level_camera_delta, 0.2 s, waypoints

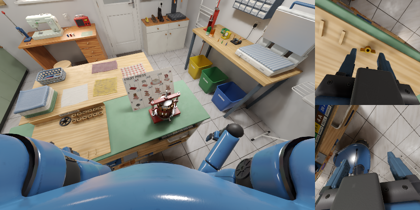R 403 754 195, 0 100 0, 94 0 -35, 94. L -557 766 95, 0 100 0, -78 0 -62, 53. Base. Camera 1672, 0 83 56, 100 0 0

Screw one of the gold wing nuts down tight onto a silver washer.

R500501500501499500500 L499502498500500500500 B500500500
